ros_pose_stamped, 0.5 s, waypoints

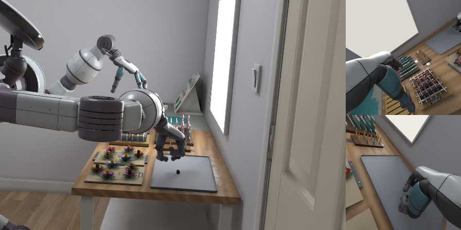R 730 121 47, -1 0 -100, 83 55 -1, 6, tips 24 40 133, 26 77 136, 9 54 92. L 501 623 242, 0 0 -100, -100 0 0, 119, tips 21 14 152, 30 -130 154, 6 -130 154. Camera 742 -1548 538, -1 98 -18, 100 2 7
right_pose: {position: {x: 0.7305, y: 0.1206, z: 0.0467}, orientation: {x: -0.473, y: -0.881, z: 0.002, w: 0.002}}
right_gripper: {position: 0.0056}
right_thumb: {thumb_x: 0.0238, thumb_y: 0.0396, thumb_z: 0.1330}
right_index: {index_x: 0.0265, index_y: 0.0769, index_z: 0.1358}
right_middle: {middle_x: 0.0089, middle_y: 0.0544, middle_z: 0.0924}
left_pose: {position: {x: 0.5007, y: 0.6226, z: 0.2419}, orientation: {x: -0.707, y: 0.707, z: 0.000, w: 0.000}}
left_gripper: {position: 0.1190}
left_thumb: {thumb_x: 0.0214, thumb_y: 0.0135, thumb_z: 0.1519}
left_index: {index_x: 0.0299, index_y: -0.1296, index_z: 0.1536}
left_middle: {middle_x: 0.0058, middle_y: -0.1301, middle_z: 0.1545}

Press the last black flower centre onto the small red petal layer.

right_pose: {position: {x: 0.7711, y: 0.1008, z: 0.0308}, orientation: {x: -0.473, y: -0.881, z: 0.000, w: 0.001}}
right_gripper: {position: 0.0060}
right_thumb: {thumb_x: 0.0237, thumb_y: 0.0398, thumb_z: 0.1328}
right_index: {index_x: 0.0265, index_y: 0.0762, index_z: 0.1356}
right_middle: {middle_x: 0.0089, middle_y: 0.0544, middle_z: 0.0925}
left_pose: {position: {x: 0.5006, y: 0.6229, z: 0.2420}, orientation: {x: -0.707, y: 0.707, z: 0.000, w: 0.000}}
